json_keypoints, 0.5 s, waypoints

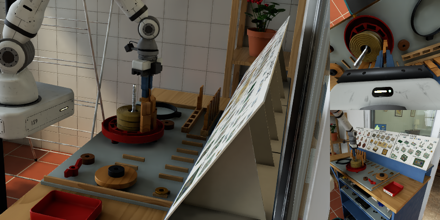R 459 192 154, 1 0 -100, 16 99 0, 7. Base. Camera 1110 -1098 604, -39 86 -33, 90 43 6
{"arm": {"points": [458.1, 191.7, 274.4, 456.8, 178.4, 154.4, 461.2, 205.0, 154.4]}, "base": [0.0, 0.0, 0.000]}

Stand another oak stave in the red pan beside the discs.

{"arm": {"points": [458.2, 191.7, 261.3, 457.7, 181.9, 141.3, 460.9, 201.7, 141.3]}, "base": [0.1, 0.0, 0.000]}
